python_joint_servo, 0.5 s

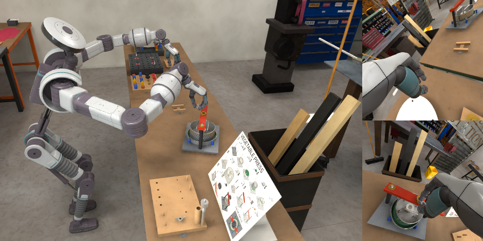R joints 111 52 -70 101 52 -96 73, 815 -321 223, 0 1 -100, 84 -54 0, 10, tips 22 43 153, 30 74 154, 5 74 154. L joints 116 54 -81 68 106 -66 -35, 883 415 193, 0 1 -100, -71 71 0, 16, tips 21 -40 153, 30 -76 155, 6 -76 155. Torso joints 436. Base. Camera 208 -1744 1107, 28 79 -54, 95 -32 3
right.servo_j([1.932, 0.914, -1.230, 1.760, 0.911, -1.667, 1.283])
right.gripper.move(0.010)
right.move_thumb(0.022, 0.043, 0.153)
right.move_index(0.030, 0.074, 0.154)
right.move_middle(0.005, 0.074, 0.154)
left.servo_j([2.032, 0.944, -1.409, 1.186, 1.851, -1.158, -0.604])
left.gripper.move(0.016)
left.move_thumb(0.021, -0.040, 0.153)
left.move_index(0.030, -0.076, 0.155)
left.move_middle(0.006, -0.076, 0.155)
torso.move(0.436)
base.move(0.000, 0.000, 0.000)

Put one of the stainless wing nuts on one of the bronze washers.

right.servo_j([1.979, 0.597, -1.262, 1.440, 0.799, -1.876, 1.550])
right.gripper.move(0.000)
right.move_thumb(0.022, 0.049, 0.151)
right.move_index(0.030, 0.071, 0.153)
right.move_middle(0.006, 0.069, 0.153)
left.servo_j([2.034, 0.946, -1.408, 1.188, 1.851, -1.158, -0.602])
left.move_middle(0.006, -0.077, 0.154)
